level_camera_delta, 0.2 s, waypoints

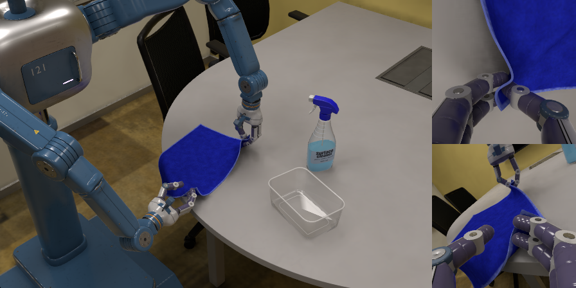R -130 1073 1183, 53 2 85, 76 44 -48, 21, tips 0 -20 145, 12 19 146, -12 17 146. L 70 1069 1420, -8 100 5, -77 -9 64, 0, tips 0 5 145, 12 -3 148, -12 -1 146. Camera 1109, -2 61 80, 100 3 0

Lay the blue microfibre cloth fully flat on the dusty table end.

R500501499500500500501t500501500i500500500m500503501 L501501500500500500500t500467476i500529483m500524485
